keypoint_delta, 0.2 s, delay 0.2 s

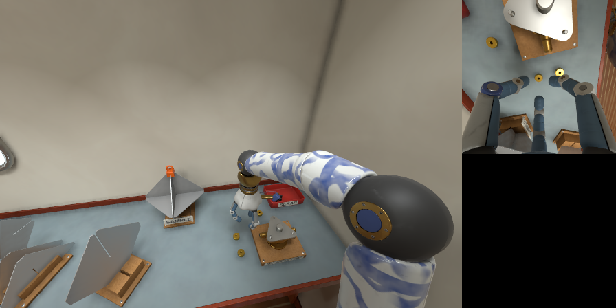R 58 542 413, 1 100 0, -55 1 -84, 37, tips 0 -27 147, 23 14 147, -23 14 147. Base. Camera 668, 0 54 84, 100 0 0

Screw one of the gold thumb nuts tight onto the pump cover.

R464563504487501501510500500t500501500i500500500m500500500 B500500500
